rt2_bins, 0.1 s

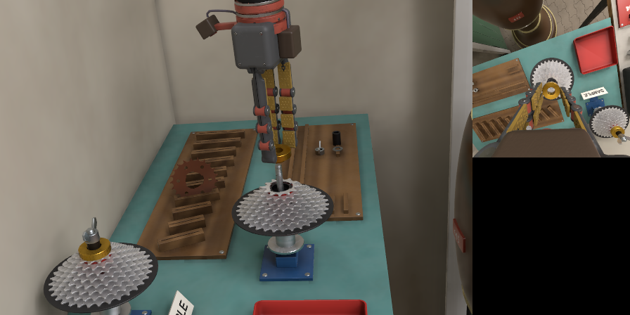R 472 40 203, -1 -1 -100, 35 94 -2, 39. Base. Camera 445 867 577, 9 -90 -43, -99 -4 -12

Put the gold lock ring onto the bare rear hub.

0 128 128 120 128 128 128 188 128 128 128
